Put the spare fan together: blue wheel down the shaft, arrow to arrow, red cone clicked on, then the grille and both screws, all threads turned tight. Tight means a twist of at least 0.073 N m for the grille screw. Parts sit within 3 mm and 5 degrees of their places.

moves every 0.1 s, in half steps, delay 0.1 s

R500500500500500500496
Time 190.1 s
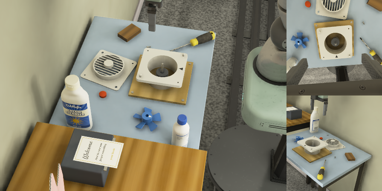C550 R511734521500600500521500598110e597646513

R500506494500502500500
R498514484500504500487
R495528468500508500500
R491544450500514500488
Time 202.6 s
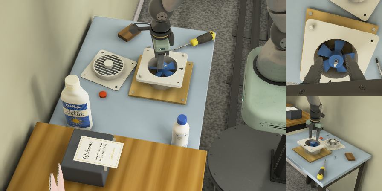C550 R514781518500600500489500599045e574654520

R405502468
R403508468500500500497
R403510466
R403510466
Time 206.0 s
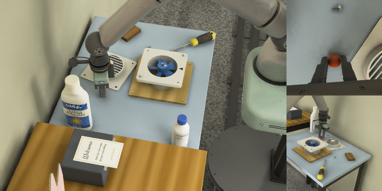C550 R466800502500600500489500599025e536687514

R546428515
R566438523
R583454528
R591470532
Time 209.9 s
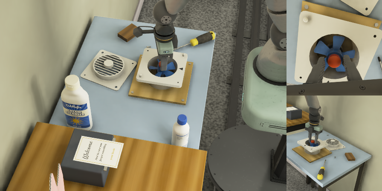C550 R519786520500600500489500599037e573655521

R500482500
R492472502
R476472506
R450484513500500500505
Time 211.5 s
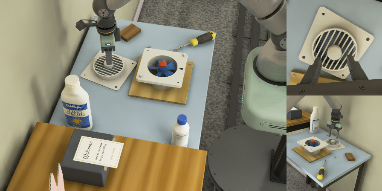C550 R470790532500600500488500599051e544679529

hold
R500510500500500500497
R500522500500500500495
R498530500
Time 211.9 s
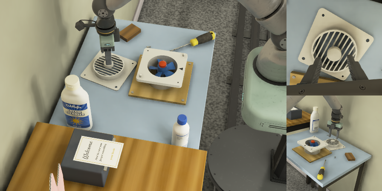C550 R470791532500600500488500599048e544680529

R500532500
R500528500
R500520500
R500510500
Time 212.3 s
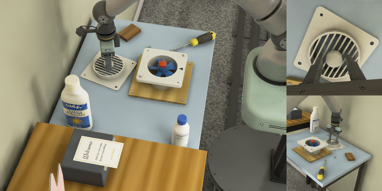C550 R470798532500600500488500599046e541683529

hold
R500500500
R500500500500500500460
R500500500500500500460
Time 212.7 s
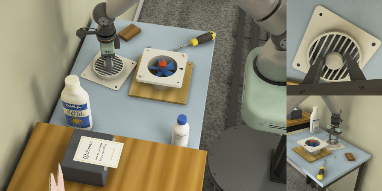C550 R470798532500600500488500599046e541684529

R500500500500500500467
hold
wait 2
R500486500500504500500
R500468500500508500500
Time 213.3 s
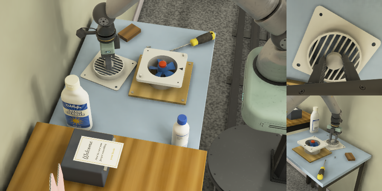C550 R470798532500600500489500599033e541684529

R500440500500518500500
R500416500500532500500
R502400500500540500500
R504398500500542500500
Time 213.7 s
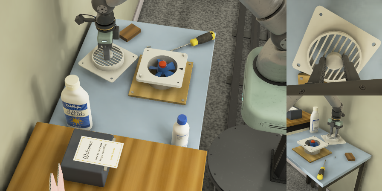C550 R470783532500600500507500600033e545677527

R518404494500548500500
R538416489500556500500
R564444483500558500500
R586478478500554498500
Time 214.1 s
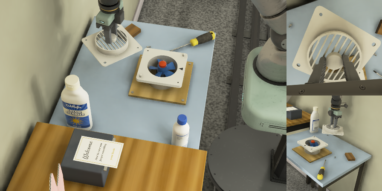C550 R476764531499600500545500589033e555667522

R596504474500550498500
R598520474500546498500
R600526474500544500500
R598528476500544500500
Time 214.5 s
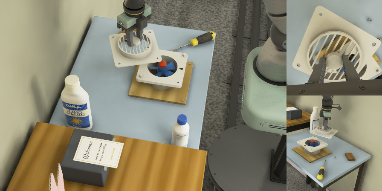C550 R497765525500600500575500567033e570656516

R592528476500544498500
R578528479500542498500
R556526485500528500500
R532520491500512500500
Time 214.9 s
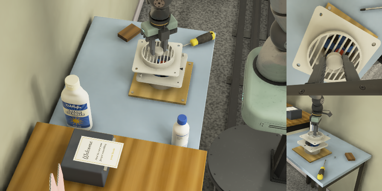C550 R516772521500600500592500540033e580651512

R514512496
hold
hold
hold
R498510500500502500500
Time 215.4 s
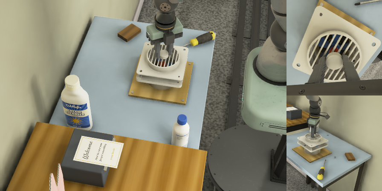C550 R519774520500600500593500537033e582650512

R498520500
R500524500
R502520500
R500518500
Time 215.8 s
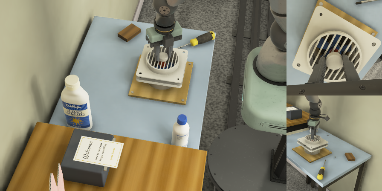C550 R519778520500600500593500536033e579652512

R500516500
R500510500
hold
hold
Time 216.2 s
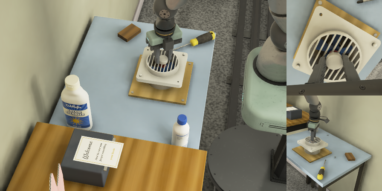C550 R519780520500600500593500536033e577652512

R500502500
R500500500500500500513
hold
hold
hold
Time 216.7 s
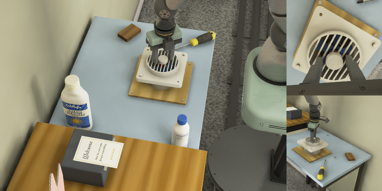C550 R519780520500600500593500536046e577652512

R500498500
R500486500
R498474504500506500497
R492472522500520500500
R487480540500534500497
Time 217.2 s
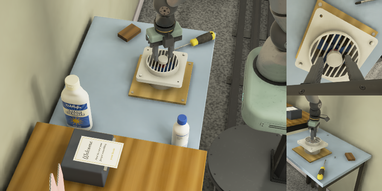C550 R518777521500600500594500533043e579652512

R481494554500550500500
R479504562500562500497
R475512574500568500500e464518525
R474518585500568500497e457522529
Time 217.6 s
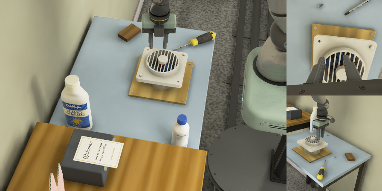C550 R514776533500600500600500493037e576653514

R472524587500568500500
R471528581500566500496
R475538570500566500500
R481548558500566500497
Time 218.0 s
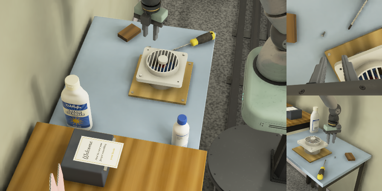C550 R508781552500600500583499444030e566659520

R485558542502564502500
R489562530502560502500
R494552516500544500500
R498536506500528500500
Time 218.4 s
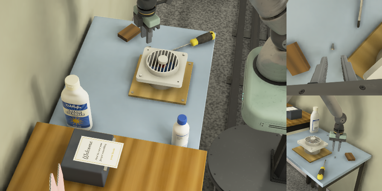C550 R505794560500600500548500412027e554668523

R500518502
hold
R502500500500500500500
hold
R500502500500500500495
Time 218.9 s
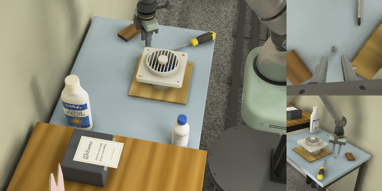C550 R505798561500600500541500409027e551671523

R500510500
R500522500500502500491
R498530500
R498530500500502500500
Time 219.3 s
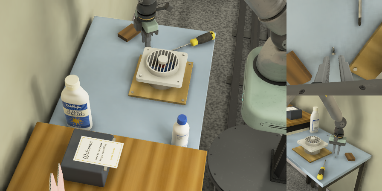C550 R505800561500600500540500408018e549672523

R500524500
R500516500
hold
R500502500
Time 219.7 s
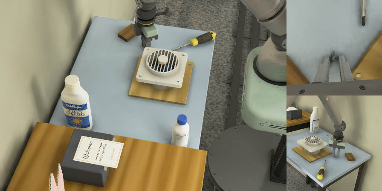C550 R504805561500600500539500408018e547675525

R500500500500500500482
hold
hold
hold
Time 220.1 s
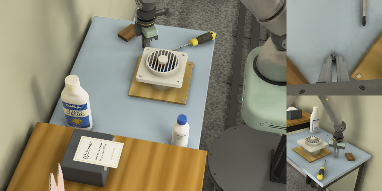C550 R504806561500600500539500408008e547675525

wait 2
R500488500500498502500
R500474498496492508500
R502462494488478520500
R504456490481466532500
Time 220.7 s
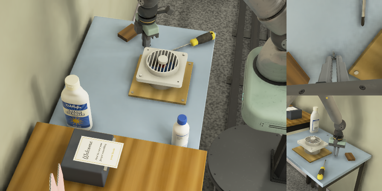C550 R504802560496600497544500410008e549673526

R504454484475460538500
R504454480471458539500
R504456476467456537500
R501460472463454535500
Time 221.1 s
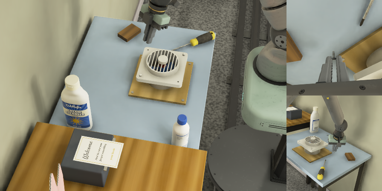C550 R505792557473593474569499427008e566665544

R501466466459454533500
R501468464457454531500
R501472462454454525500
R501476462452454519500
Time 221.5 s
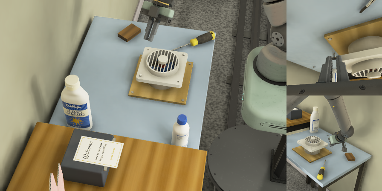C550 R506784549469572438590500456008e575669561

R503482464450454515500e477582570
R503484468450454511500
R499488472452458507500
R498494474458462503500
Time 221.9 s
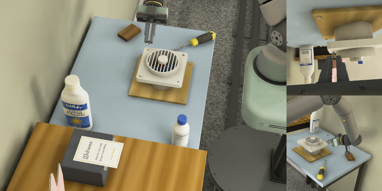C550 R506780542490541409599500489008e570686575

R500500482468470501500
R500504486478480500500
R500504492488490500500
hold
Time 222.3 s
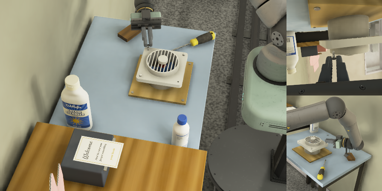C550 R506780538509520402600500509008e562702580

hold
R500506500
R500512500
R500514500
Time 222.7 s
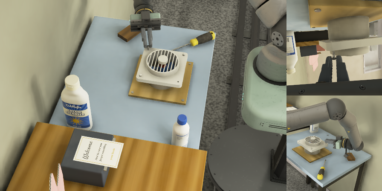C550 R506781538509520402600500509008e561704580

R500512500
hold
hold
hold
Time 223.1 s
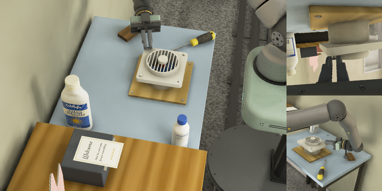C550 R506783538509520402600500509008e561705580

R500504500
R500508500500500500510
hold
hold
hold
